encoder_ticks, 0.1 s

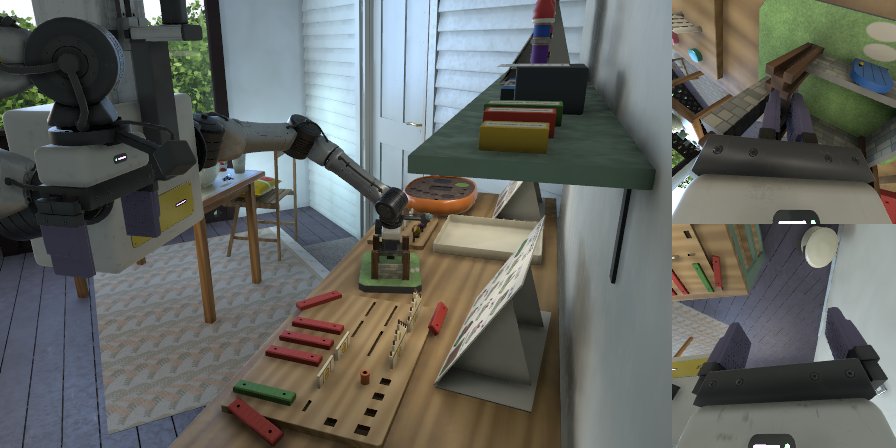R joints 16 119 3 125 125 -89 31, 312 -413 501, 0 0 -100, 0 -100 0, 94. L joints 69 75 -104 81 61 -67 30, 411 668 85, -8 46 -88, 14 -87 -47, 12. Torso joints 555. Base. Camera 664 -821 690, -26 91 -34, 96 27 -2
2227,3406,2082,3467,3465,1031,2403,94,2836,2904,867,2971,2740,1284,2391,12,555,0,0,2048

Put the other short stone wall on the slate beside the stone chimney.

2227,3406,2082,3467,3465,1031,2403,94,2830,2900,866,2965,2739,1291,2393,11,555,0,0,2048
